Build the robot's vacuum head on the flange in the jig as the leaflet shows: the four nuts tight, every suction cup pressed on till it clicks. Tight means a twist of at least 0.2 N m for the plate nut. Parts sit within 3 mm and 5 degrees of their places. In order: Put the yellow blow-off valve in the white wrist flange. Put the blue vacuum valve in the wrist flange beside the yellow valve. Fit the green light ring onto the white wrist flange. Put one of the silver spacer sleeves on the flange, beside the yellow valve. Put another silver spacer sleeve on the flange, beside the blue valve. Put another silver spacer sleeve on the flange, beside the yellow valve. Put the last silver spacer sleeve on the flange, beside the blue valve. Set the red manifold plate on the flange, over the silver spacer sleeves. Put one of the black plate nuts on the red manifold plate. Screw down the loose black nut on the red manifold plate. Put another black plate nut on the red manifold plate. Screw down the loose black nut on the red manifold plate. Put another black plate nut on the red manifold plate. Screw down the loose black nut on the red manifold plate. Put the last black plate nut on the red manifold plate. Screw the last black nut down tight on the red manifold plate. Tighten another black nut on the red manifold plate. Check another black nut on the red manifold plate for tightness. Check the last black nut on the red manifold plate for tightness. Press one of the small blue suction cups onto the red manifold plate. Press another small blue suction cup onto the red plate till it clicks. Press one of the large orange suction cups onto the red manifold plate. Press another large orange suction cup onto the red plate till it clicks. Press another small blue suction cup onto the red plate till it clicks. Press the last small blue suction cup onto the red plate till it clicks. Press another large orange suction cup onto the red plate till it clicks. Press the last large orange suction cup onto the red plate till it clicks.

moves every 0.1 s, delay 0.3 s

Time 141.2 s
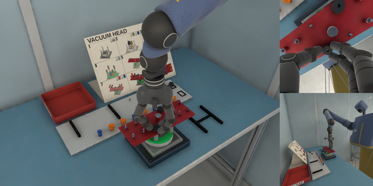C539 R512655397505600500600495496013t500481675i515518677m485515677e595505418

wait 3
R499499499500501500500
R499499500500514500500
R499498500500527500500
R499499500500522500500
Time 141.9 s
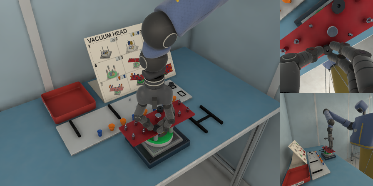C539 R512655397505600500600495495011t500482675i515517677m485514677e595505418

R499499499500510500500
Ri500486494m500482492e499499500
hold
hold
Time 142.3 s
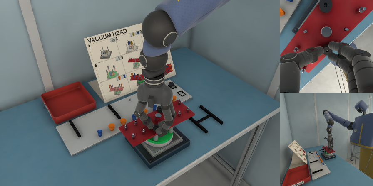C539 R512655397505600498595495469010t500482674i515514677m485515678e597508420

R500499499501516500500
R500499499501529500500
R500499499500523500500
hold
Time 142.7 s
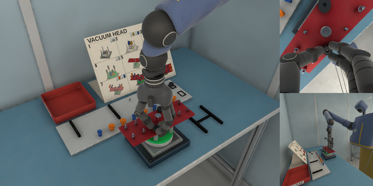C539 R512655397505600498594495466010t500483674i515514677m485515678e596507420

Rt500517492i500488495m500479491
hold
Rt500513495i500491497m500484494
R500498498500497500500t500505498i500497499m500494498
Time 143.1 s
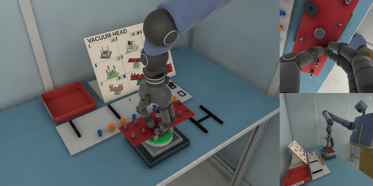C539 R513655398504600497582495443010t500482675i515513676m485517678e599510422

R502498498500493500500t500499500i500501500m500501500
R502498498500494500500t500498500i500502500m500502500
Rt500498500i500504500m500504500e500497498
Rt500498500i500504500m500504500
hold
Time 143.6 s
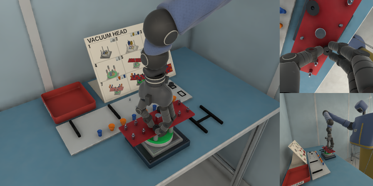C539 R513654398504600497585495448013t500480675i515514677m485517678e599510421

Rt500499499
Rt500500499
R500497499t500502499i500498500m500498500
R500488500t500502500
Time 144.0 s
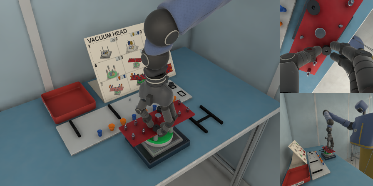C539 R513654398504600497586495450021t500477675i515518677m485521678e599508421

R500479505501499500500t500502500
R502476520501496500500i500502500m500502500
R504480536500492500500t500500501i500504501
R504489549499490500500t500499502i500505501e518505504
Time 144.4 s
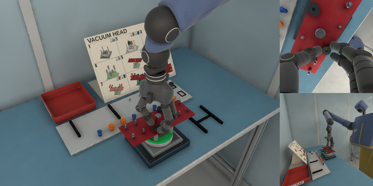C539 R513651398504600497586495450018t500478675i515517677m485520678e600507420

R506499556500489500500t500498502e518519512
R506507558501488501500e516529517
R506511557501488501500t500499500e514532518
R506515555501488501500e508529515
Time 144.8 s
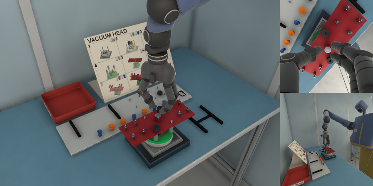C539 R515645416504600498592495461021t500478676i515521678m485522678e607505419

R506517555501488501500i500501500e506534516
R506519554502489500500e502531514
R506523554502489500500e497528512
R505526552502489501500e498536514
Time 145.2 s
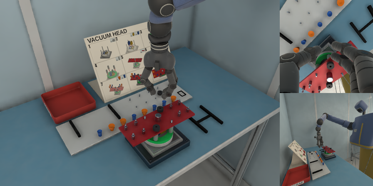C539 R518651441503600498598496478023t500477676i515522678m485522678e613517426

R505528550501490501500
R505531545502491501500
R503532538502492501500e494536511
R502528524502495501500e498535510
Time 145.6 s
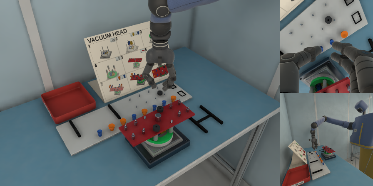C539 R520661465503600498600497494023t500476676i515522678m485522678e613530432

R502523511502497500500e498524506
R499511503
hold
R499498498
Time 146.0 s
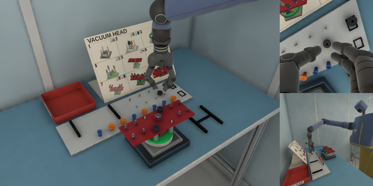C539 R522674479502600499600498504023t500476676i515522678m485522678e611543436

hold
R500500499
R500504498
R500508498
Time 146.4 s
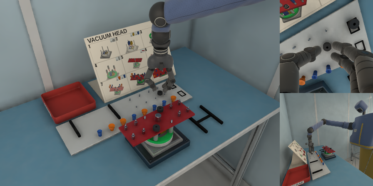C539 R522676480502600500600497505023t500476676i515522678m485522678e610545436

R500510498
R500510499t500504500i500497500m500495500
R499507499i500496500
R499504498t500504500i500496500m500495500
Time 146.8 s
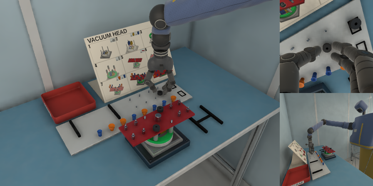C539 R522679480503600500600497505023t500476676i515522678m485522678e610547436

Rt500501500i500496500m500494500
Rt500501500i500499500m500498499
R500500499t500505498i500497499m500496498
Rt500508497i500495498m500495497
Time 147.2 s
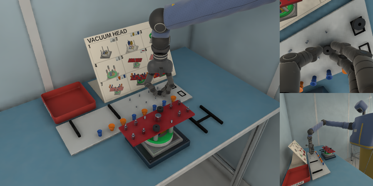C539 R522682480502600501600498505016t500480676i515519678m485518679e610549437

Rt500509497m500494498
Ri500495498
hold
Ri500494498m500494498
